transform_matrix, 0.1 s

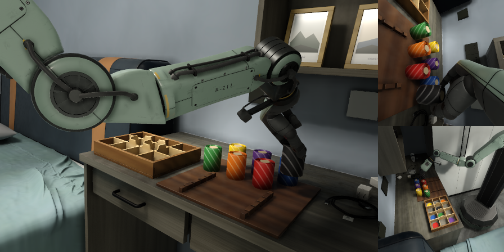R 614 -532 133, 23 -55 -80, 92 38 0, 31, tips 20 21 149, 20 90 150, 8 52 82, -13 49 74. Camera -85 -465 311, 94 27 -21, 29 -96 6
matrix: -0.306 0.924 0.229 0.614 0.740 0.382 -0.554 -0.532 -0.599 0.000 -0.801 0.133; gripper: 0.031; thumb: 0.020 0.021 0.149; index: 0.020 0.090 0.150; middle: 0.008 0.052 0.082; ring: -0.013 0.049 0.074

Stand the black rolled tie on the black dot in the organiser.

matrix: -0.305 0.925 0.226 0.624 0.741 0.380 -0.554 -0.494 -0.598 -0.001 -0.801 0.165; gripper: 0.016; thumb: 0.020 0.031 0.148; index: 0.021 0.081 0.149; middle: 0.008 0.052 0.080; ring: -0.013 0.049 0.071
